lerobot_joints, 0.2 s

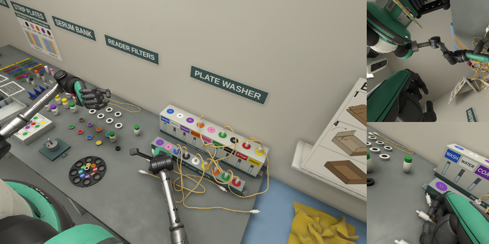R joints 25 23 -49 95 26 -53 38, 466 18 -3, -8 31 -95, 96 28 1, 6, tips 18 32 107, 18 62 108, 7 43 74, -10 40 66, -21 39 59. L joints 20 36 -1 87 131 -93 -168, 463 189 277, 54 -84 10, 84 54 0, 6, tips 17 -32 106, 18 -62 108, 6 -44 74, -10 -40 66, -21 -39 59. Torso joints 353. Base. Camera 77 -306 754, 63 32 -70, 51 -86 7
{"right_j1.pos": 25.0, "right_j2.pos": 22.8, "right_j3.pos": -48.6, "right_j4.pos": 95.0, "right_j5.pos": 26.3, "right_j6.pos": -52.6, "right_j7.pos": 38.0, "right_grip.pos": 6, "right_thumb_x.pos": 17.6, "right_thumb_y.pos": 31.9, "right_thumb_z.pos": 106.5, "right_index_x.pos": 18.0, "right_index_y.pos": 62.2, "right_index_z.pos": 108.1, "right_middle_x.pos": 6.5, "right_middle_y.pos": 43.5, "right_middle_z.pos": 74.0, "right_ring_x.pos": -9.6, "right_ring_y.pos": 40.1, "right_ring_z.pos": 66.0, "right_little_x.pos": -21.1, "right_little_y.pos": 39.0, "right_little_z.pos": 59.4, "left_j1.pos": 20.2, "left_j2.pos": 35.5, "left_j3.pos": -1.4, "left_j4.pos": 87.5, "left_j5.pos": 131.1, "left_j6.pos": -93.2, "left_j7.pos": -167.5, "left_grip.pos": 6, "left_thumb_x.pos": 17.5, "left_thumb_y.pos": -31.8, "left_thumb_z.pos": 106.1, "left_index_x.pos": 17.9, "left_index_y.pos": -61.9, "left_index_z.pos": 107.6, "left_middle_x.pos": 6.3, "left_middle_y.pos": -43.6, "left_middle_z.pos": 74.1, "left_ring_x.pos": -9.8, "left_ring_y.pos": -39.9, "left_ring_z.pos": 66.3, "left_little_x.pos": -21.5, "left_little_y.pos": -38.7, "left_little_z.pos": 59.4, "t1.pos": 352.6, "forward.pos": 0.0, "left.pos": 0.0, "turn_left.pos": 0.0}

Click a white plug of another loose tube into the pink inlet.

{"right_j1.pos": 25.1, "right_j2.pos": 22.9, "right_j3.pos": -48.5, "right_j4.pos": 94.9, "right_j5.pos": 26.6, "right_j6.pos": -52.6, "right_j7.pos": 37.8, "right_grip.pos": 7, "right_thumb_x.pos": 17.1, "right_thumb_y.pos": 31.2, "right_thumb_z.pos": 106.0, "right_index_x.pos": 17.8, "right_index_y.pos": 62.8, "right_index_z.pos": 107.4, "right_middle_x.pos": 6.1, "right_middle_y.pos": 43.5, "right_middle_z.pos": 73.9, "right_ring_x.pos": -9.7, "right_ring_y.pos": 40.5, "right_ring_z.pos": 65.9, "right_little_x.pos": -20.9, "right_little_y.pos": 38.9, "right_little_z.pos": 59.5, "left_j1.pos": 20.2, "left_j2.pos": 35.5, "left_j3.pos": -1.5, "left_j4.pos": 87.5, "left_j5.pos": 131.1, "left_j6.pos": -93.2, "left_j7.pos": -167.5, "left_grip.pos": 6, "left_thumb_x.pos": 17.5, "left_thumb_y.pos": -31.7, "left_thumb_z.pos": 106.2, "left_index_x.pos": 18.2, "left_index_y.pos": -62.0, "left_index_z.pos": 107.5, "left_middle_x.pos": 5.7, "left_middle_y.pos": -43.6, "left_middle_z.pos": 73.9, "left_ring_x.pos": -9.9, "left_ring_y.pos": -39.5, "left_ring_z.pos": 66.1, "left_little_x.pos": -21.3, "left_little_y.pos": -38.6, "left_little_z.pos": 59.4, "t1.pos": 352.5, "forward.pos": 0.0, "left.pos": 0.0, "turn_left.pos": 0.0}
